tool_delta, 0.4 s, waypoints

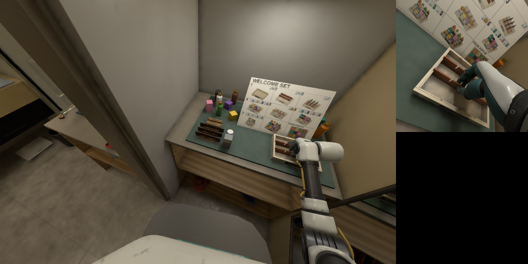R 496 605 371, 3 100 5, 36 -6 93, 1, tips 14 38 125, 23 54 125, 6 54 126, -10 43 56, -22 42 51. Base. Camera 659, -1 76 65, 100 1 0

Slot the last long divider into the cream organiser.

R500500501500500500520t501491500i500510500m500511500r501498504l500499504 B500500500
